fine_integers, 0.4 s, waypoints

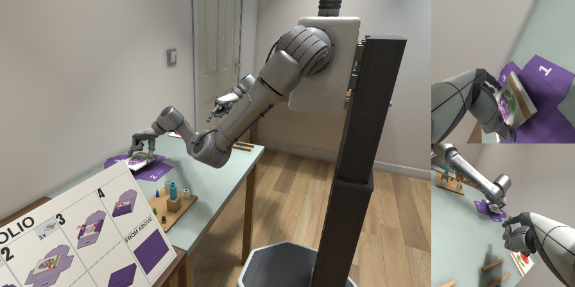R 492 -173 935, 17 18 -97, 68 69 24, 0, tips 27 86 102, 31 119 131, 5 43 70, -11 41 63. L 714 180 842, 5 51 -86, -100 3 -5, 67, tips 9 7 133, 16 -104 135, 6 -48 70, -11 -45 62. Base. Camera -36 1001 1398, 39 -82 -41, -90 -43 1
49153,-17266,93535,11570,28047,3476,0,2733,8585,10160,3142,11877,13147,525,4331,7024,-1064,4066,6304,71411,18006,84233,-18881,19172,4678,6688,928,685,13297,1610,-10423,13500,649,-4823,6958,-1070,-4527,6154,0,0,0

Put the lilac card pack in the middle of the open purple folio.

49176,-17192,93545,11570,28056,3458,0,2752,8503,10263,3148,11871,13151,544,4325,6892,-1067,4068,6295,71352,17894,82675,-19583,18538,5004,5181,964,-365,13469,1614,-9549,13660,696,-4773,7000,-1068,-4530,6147,-4,-6,-2
